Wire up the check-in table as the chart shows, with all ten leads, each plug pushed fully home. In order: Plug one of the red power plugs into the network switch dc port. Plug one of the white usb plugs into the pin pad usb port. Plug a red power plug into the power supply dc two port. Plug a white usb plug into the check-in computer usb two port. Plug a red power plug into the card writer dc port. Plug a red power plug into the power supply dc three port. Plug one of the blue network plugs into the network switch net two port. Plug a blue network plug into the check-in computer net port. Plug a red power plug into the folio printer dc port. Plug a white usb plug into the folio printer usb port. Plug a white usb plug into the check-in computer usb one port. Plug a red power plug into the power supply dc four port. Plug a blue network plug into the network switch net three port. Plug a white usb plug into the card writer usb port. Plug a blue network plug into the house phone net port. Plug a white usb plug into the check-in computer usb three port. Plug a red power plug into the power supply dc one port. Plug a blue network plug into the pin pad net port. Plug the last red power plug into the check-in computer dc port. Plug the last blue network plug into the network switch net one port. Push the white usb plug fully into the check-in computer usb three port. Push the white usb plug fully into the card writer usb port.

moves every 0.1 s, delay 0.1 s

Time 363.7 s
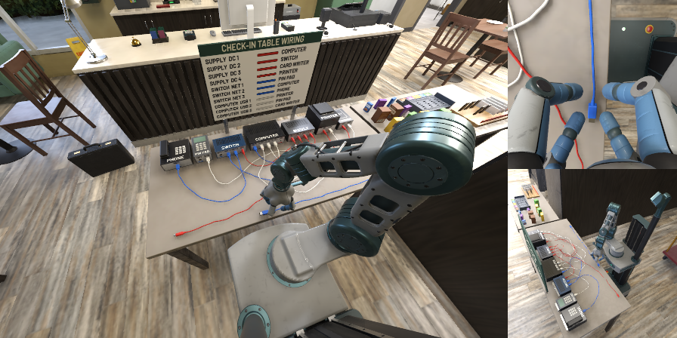C554 R527664322499600500453500411038t500471658i530500657m500528658r472500657e566547289 E483554

Rt500501500i499500500m500501500r499500500
R499501500t500493501i508500501m500511501r490500501
R496509499500502500500t500488502i513500502m500516502r485500502e491502503
R491518497500504501500
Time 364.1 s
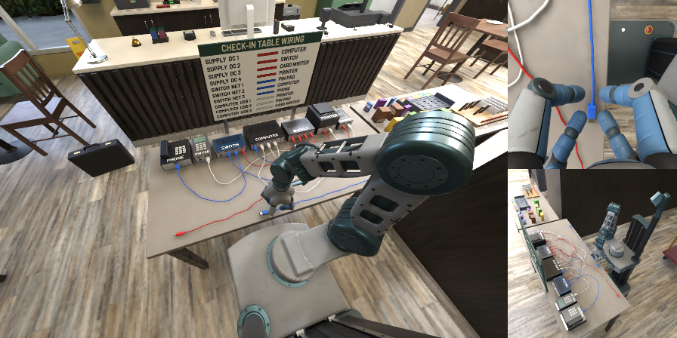C554 R526664322500600500453500412041t500469657i530500657m500529657r471500657e564548290 E483554

R490521496500504502500t500496500
R492519497
R496515498500501501500
R499511499
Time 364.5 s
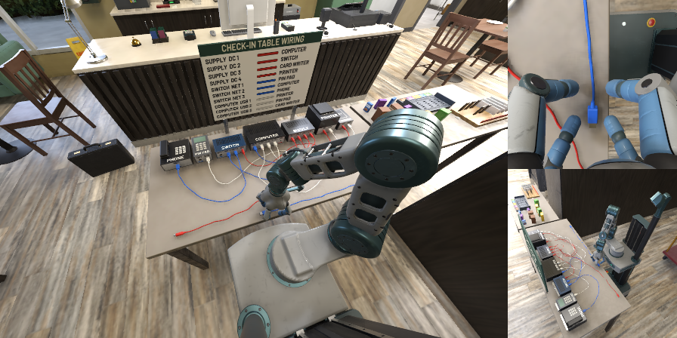C554 R523674320498600500449499414056t500463657i537500657m500537658r463500658e557550295 E483554

hold
R500501500500500500500
hold
R500500500
